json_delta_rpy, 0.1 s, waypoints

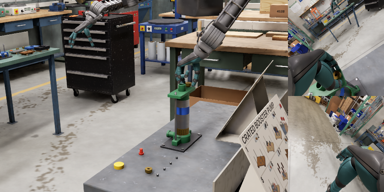R 612 -174 290, 0 0 -100, 100 0 0, 96, tips 15 -12 123, 21 106 124, 4 106 125, -13 107 122. L 248 589 237, 0 0 -100, -72 69 0, 29, tips 15 -25 124, 24 -69 125, 6 -69 125, -10 -40 66. Base. Camera 768 2034 663, -21 -93 -30, -97 23 -2

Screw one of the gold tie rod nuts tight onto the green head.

{"right": {"position": {"x": -0.2, "y": -0.6, "z": -0.3}}, "left": {"position": {"x": -0.5, "y": -1.5, "z": 0.4}, "rotation": {"roll": 0.2, "pitch": 0.0, "yaw": 2.7}, "thumb": {"thumb_x": -0.9, "thumb_y": -0.7, "thumb_z": 0.0}, "index": {"index_x": 0.0, "index_y": 0.2, "index_z": 0.0}, "middle": {"middle_x": 0.0, "middle_y": 1.1, "middle_z": 0.0}, "ring": {"ring_x": 0.0, "ring_y": 0.0, "ring_z": 0.1}}}
